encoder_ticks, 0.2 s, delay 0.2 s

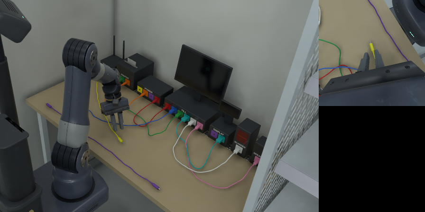R joints -24 23 106 -18 67 141, 358 63 861, -12 -36 -93, -95 31 0, 18. Torso joints 401. Base. Camera -528 -834 1969, 62 48 -61, 66 -75 8
1778,2306,3259,1846,2812,3656,18,401,0,0,2048

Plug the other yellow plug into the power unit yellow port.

1780,2311,3265,1844,2801,3658,18,401,0,0,2048
